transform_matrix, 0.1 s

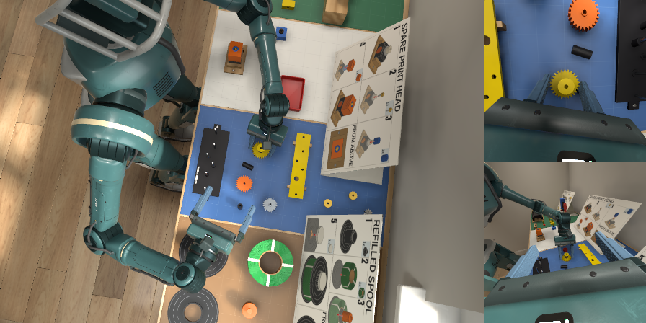R 335 -305 265, 29 95 -14, 95 -27 17, 110. L 393 -98 17, -9 -38 -92, -97 23 0, 54. Base. Camera 382 -445 1368, -3 22 -98, 99 16 1
right matrix: -0.122 0.949 0.292 0.335 0.181 -0.268 0.946 -0.305 0.976 0.168 -0.139 0.265; gripper: 0.110
left matrix: -0.215 -0.972 -0.093 0.393 -0.894 0.234 -0.382 -0.098 0.393 0.001 -0.920 0.017; gripper: 0.054
base: 0.000 0.000 0.000

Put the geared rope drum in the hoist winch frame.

left matrix: -0.215 -0.972 -0.093 0.392 -0.894 0.234 -0.381 -0.098 0.392 0.001 -0.920 0.027; gripper: 0.046
